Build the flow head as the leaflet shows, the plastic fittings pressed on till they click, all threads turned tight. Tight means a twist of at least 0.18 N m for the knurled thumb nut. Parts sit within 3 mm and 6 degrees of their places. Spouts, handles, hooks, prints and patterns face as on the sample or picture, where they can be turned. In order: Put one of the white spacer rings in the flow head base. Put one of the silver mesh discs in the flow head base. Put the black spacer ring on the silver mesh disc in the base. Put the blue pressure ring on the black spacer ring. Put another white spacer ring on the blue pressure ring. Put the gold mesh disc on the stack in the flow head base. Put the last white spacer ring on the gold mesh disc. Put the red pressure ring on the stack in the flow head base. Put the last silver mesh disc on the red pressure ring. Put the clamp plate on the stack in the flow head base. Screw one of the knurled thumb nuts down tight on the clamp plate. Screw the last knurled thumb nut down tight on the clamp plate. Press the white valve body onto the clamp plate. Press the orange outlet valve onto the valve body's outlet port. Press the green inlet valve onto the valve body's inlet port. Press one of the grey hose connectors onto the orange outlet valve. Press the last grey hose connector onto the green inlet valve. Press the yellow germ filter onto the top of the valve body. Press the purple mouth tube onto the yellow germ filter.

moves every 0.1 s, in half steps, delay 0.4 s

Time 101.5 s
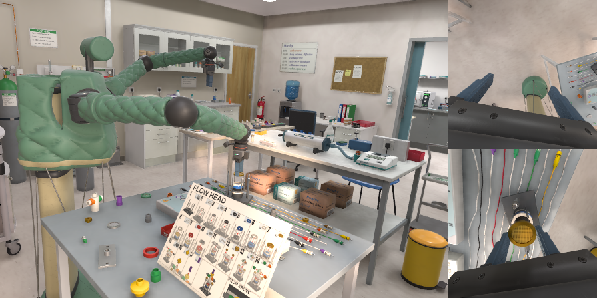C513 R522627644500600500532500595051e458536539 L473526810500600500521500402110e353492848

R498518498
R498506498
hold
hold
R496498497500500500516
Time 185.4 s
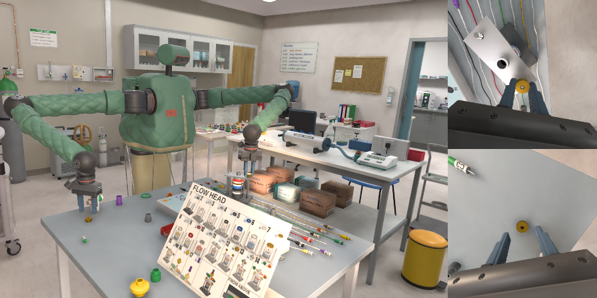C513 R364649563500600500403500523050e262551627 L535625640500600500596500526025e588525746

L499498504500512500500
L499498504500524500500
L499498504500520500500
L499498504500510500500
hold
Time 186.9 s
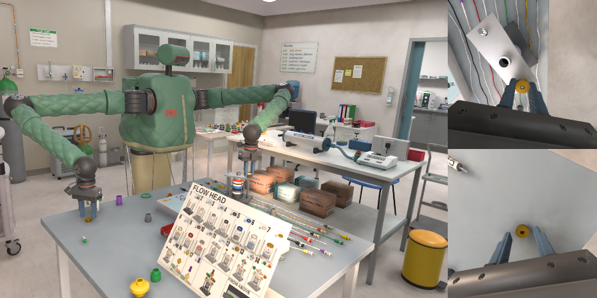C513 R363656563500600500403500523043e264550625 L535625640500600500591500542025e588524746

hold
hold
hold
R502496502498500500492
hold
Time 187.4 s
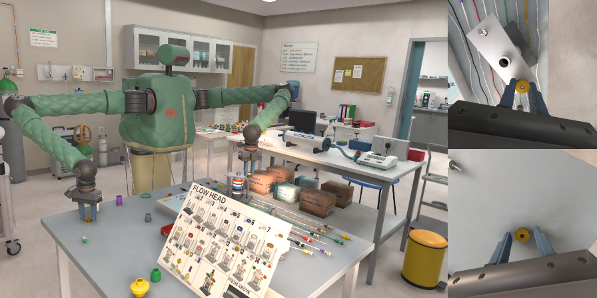C513 R363658563500600500403500523043e265550624 L535625640500600500591500541025e588524746

R500496502500500500500
hold
hold
R499482504 L499498504500500500516
R503464505 L499494504
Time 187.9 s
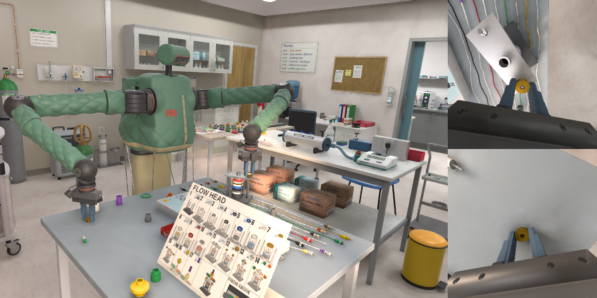C513 R364658563501600499403501523025e264550624 L535625640500600500591500541025e588524746

R518450513500496500500 L500482502
R540442526500488500500 L503466505500496500507e496484497
R569450545500470500500 L510454512500478500500e499476508
R593462558500456500500e542504447 L518450522500456500500e501476518
R604470566500454500500 L520464524500442500500e502482521
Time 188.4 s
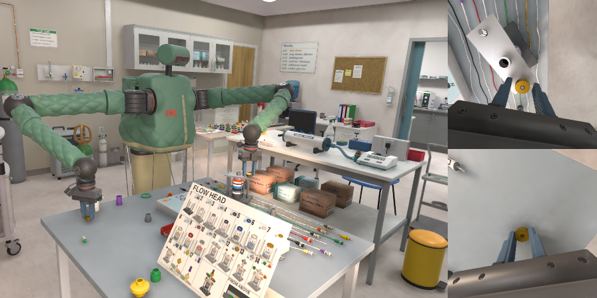C513 R364655563501600500403501523025e264550625 L534625640500600500591500541041e588524746

R609470569500456500500 L518482524500436500500e501490514
R609472569500458500500 L520488522500434500500e503496515
R606474566500460500500 L520490524500434500500e503494515
R606474566500460500500 L520490526500434500500e503492517
R606472566500460500500 L521490528500434500500e504496521
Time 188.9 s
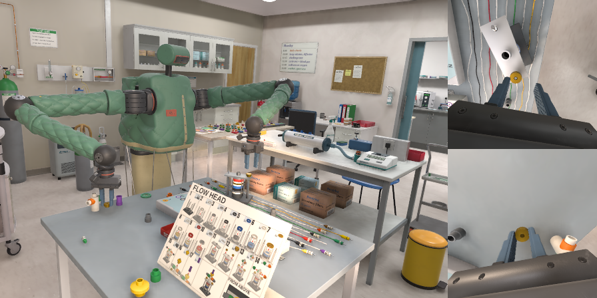C513 R383644574501600500400501495025e270551618 L537615643500600500576500565048e589518752

R607472569500460500500 L525490531500434500500e504496523
R607472569500460500500 L528490534500434500500e504494525
R607474569500460500500 L530490536500434500500e505496529
R606474566500460500500 L530490536500434500500e505498529
R606474566500460498500 L530490538500434500500e504494533
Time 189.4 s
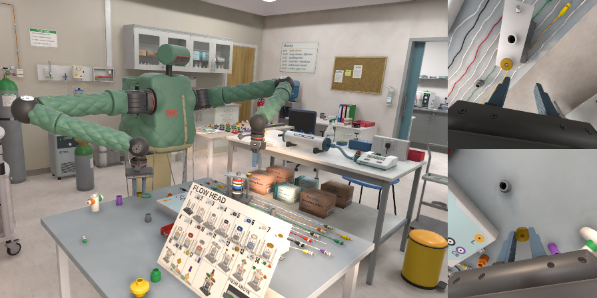C513 R413637592500600499410500457025e291549597 L543613649500600500523500597048e590515759

R609472569500460498500 L531490540500432500500e504500533
R607472569500460500500 L532490538500432500500e504500533
R609472569500460500500 L530488536500432500500e502496531
R606474566500460500500 L527490531500434500500e502498525
R607472569500458500500 L523492529500434500500e501500518
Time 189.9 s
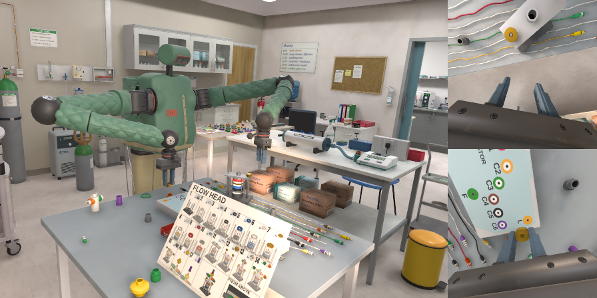C513 R442631609500600499432500427025e323545579 L552611658500600500462500592048e591512770

R608472567500460500500 L523492529500434500500e501500518
R609472569500460498500 L523490531500432500500e500500520
R605474568500460498500 L523492531500434500500e500500520
R600474565500462500500 L523490529500434500500e500500520
R591476557500466500500 L523490529500432500500e500500520
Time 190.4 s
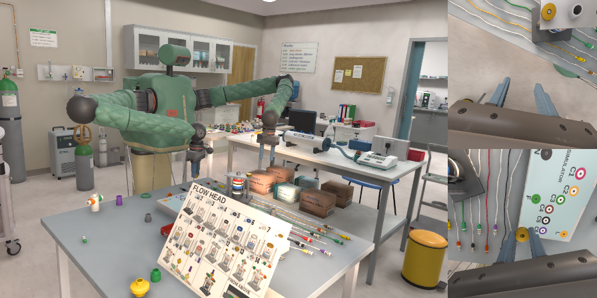C513 R472624627500600499464499407025e363540570 L559610666500600500415500552048e592511781

R573482546500472498500 L523492531500434500500e502508523
R553484534500478498500 L523490531500432500500e508534534
R533488522500486498500 L523488529500434500500e507536528
R514492511500494500500 L522490526500440500500
R502496502500498500500 L518490524500444500500
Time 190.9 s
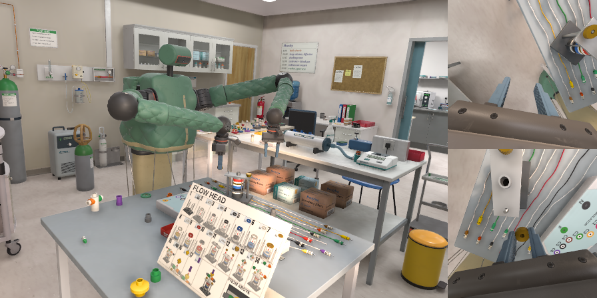C513 R500618644500600499500499400025e400536572 L567608674500600500400500492048e591509791

L513494519500456500500
L508494514502472500500
L503496507502486500500
R498498500
hold
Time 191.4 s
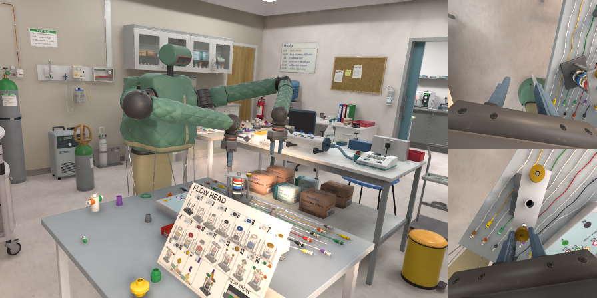C513 R509616650500600499511499401025e410535575 L573606681500600499419499441048e592513802

hold
hold
hold
L494494499
R494498499 L492494499
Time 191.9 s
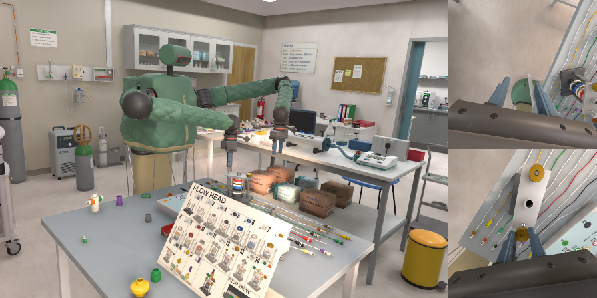C513 R509616649500600500511499401025e410535575 L575606683499600500431500427048e592514804

R492498499
hold
hold
hold
R498508500
R500518498
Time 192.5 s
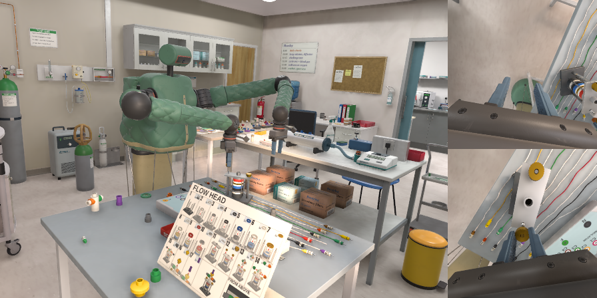C513 R508616649500600499511499401025e410535575 L575606683500600500431500428048e592514803

R498520498
R498516500
R498512500 L496496499
R498510502
R498512502
R496514501
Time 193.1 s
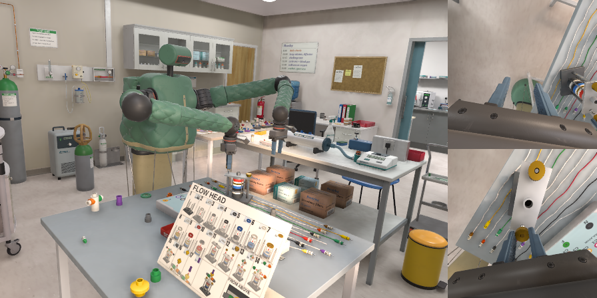C513 R509619649500600499511499401025e410537575 L575606683499600500431500428048e592514803

hold
hold
R496498501
hold
R496498501500506500500
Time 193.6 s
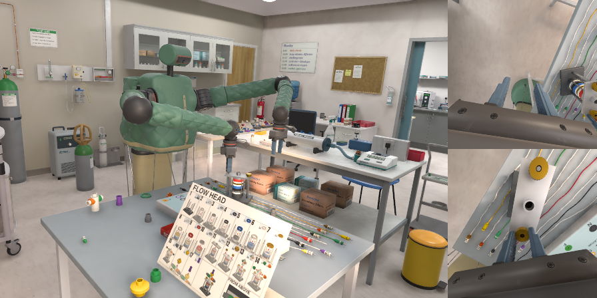C513 R509624649500600499511499401025e411540575 L575606683499600500431500428048e592514803

R496498501500542500500
R496498501502582500500e504510501
R496498501502600500500
R496496501500604500500
R496496501500602500500
R496496501500602498500e502512500
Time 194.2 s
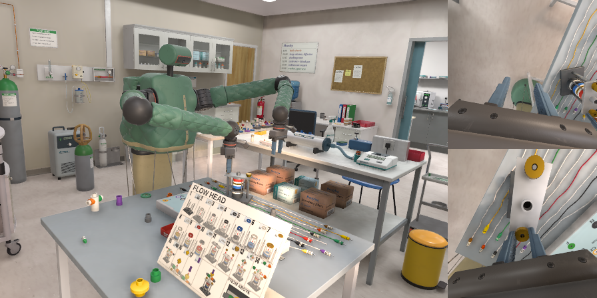C513 R509624649500600499498499400025e411541575 L575606683500600500431500428048e592514803

R496496501500602498500 Le501498484
R496496501500606498500
R496496501500604498500
R496496501500604498500e502514500
R496496501500604498500
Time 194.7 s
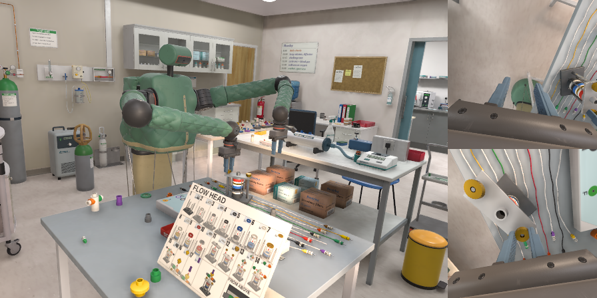C513 R509624649500600500418500443025e410543574 L575606683499600500431500428048e592514803

R496496501500604498500
R496496501500604498500e502514500
R496496501500606498500
R496496501500604498500
R496496501500606498500e500516500
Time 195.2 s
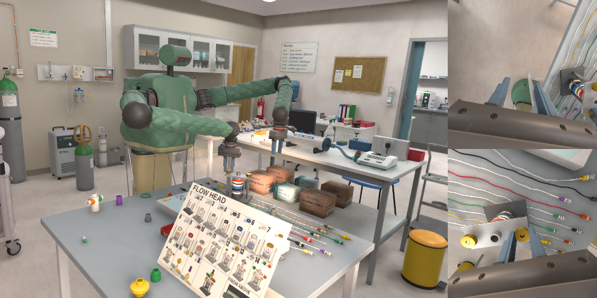C513 R509624649500600500406500535025e410545574 L575606683499600500431500428048e592513803

R496496501500606498500
R494496501498606498500
R494496501498606498500e500516500
R496496501500602500500
R496496501500604500500e504514501
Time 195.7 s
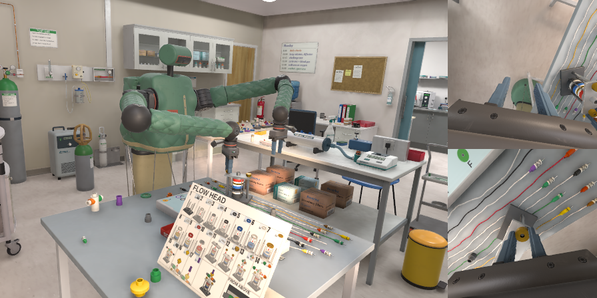C513 R509624649500600500475500597025e409548574 L575606683499600500431500428048e592513803

R496496501500604500500
R496496501500606500500
R496496501500604500500e502516500
R496496501500606500500
R496496501500602498500e504518503
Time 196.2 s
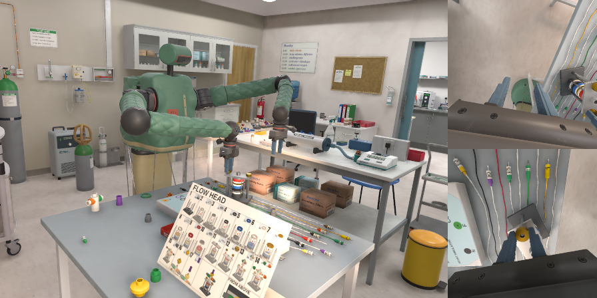C513 R509624649500600500565500576025e409551574 L574606683500600500431500428048e592513803

R496496501500604498500
R496496501500598498500e504516503
R496496501500562498500
hold
R496496501500504498500
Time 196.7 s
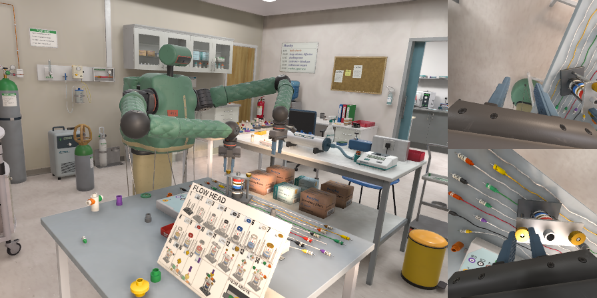C513 R509624649500600499600500498025e408554574 L575606683499600500431500428048e592513803

hold
R496496499500500500500
hold
hold
hold
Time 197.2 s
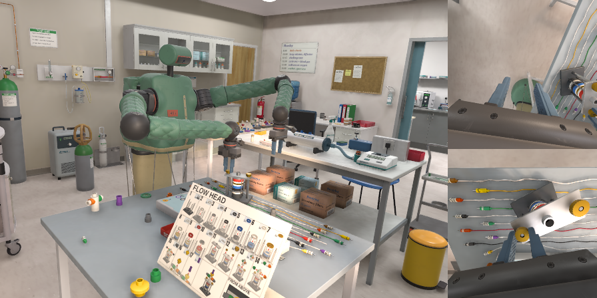C513 R509624649500600500584500445025e408556574 L575606683499600500431500428048e592513803

R496496501500484498511
R496496501500464498500
R496496501500436500500
R496496501500410500500e508488501
R498498502500400500500
R498498500500398500500
R498498500500398500500
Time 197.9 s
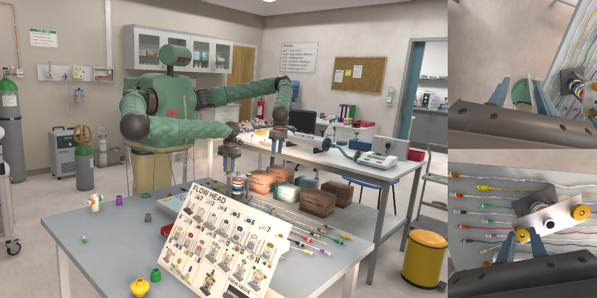C513 R509624649500600500590500455036e408556574 L575606683499600500431500428048e592513803

R498496500500398500500e508490501
R498496502500396498500
R498496502500398498500
R496498499498398500500e506492501
R496498499498398500500
